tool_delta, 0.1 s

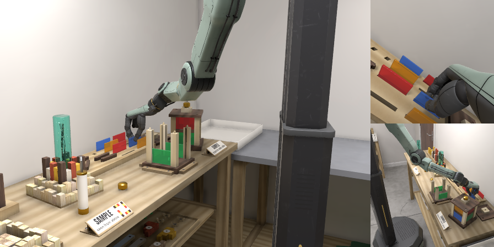R -220 430 1671, -15 99 7, -88 -17 44, 1, tips 20 46 149, 31 66 150, 8 66 150, -13 48 76. Base. Camera 467, 0 21 98, 100 -1 0

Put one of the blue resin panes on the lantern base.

R500501493500500500499t502518493i498491497m499491496r500500497 B500500500
